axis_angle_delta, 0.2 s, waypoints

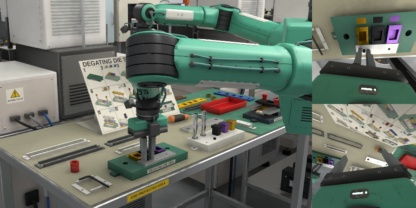R 646 -247 244, -1 0 -100, 0 -100 0, 110. L 512 148 50, 0 0 -100, -69 -73 0, 14. Base. Camera 181 1216 522, 27 -93 -27, -96 -28 1

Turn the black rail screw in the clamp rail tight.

right position: 0.0 0.0 0.0
left position: 0.1 0.0 0.1; rotation: 0.00 0.00 1.00 27.4; gripper: 2.4
base: 0.0 0.0 0.0
